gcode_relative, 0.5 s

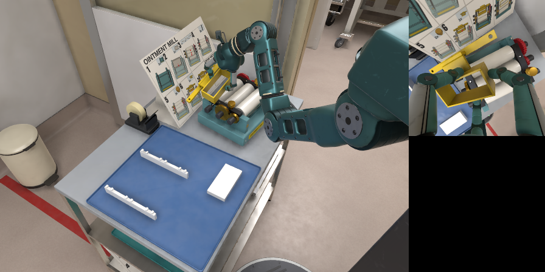R 629 12 221, 35 -1 -94, -45 -88 -16, 56, tips 0 -37 151, 28 16 151, -34 20 152. Base. Camera -151 412 825, 64 -27 -72, -39 -92 0

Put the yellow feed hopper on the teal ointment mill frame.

G91 G1 X31.4 Y-70.8 Z-27.6 A11.0 B13.3 C1.1 S40.8
M100 (index) 1.1 1.0 0.0
M100 (middle) -1.0 0.0 0.0
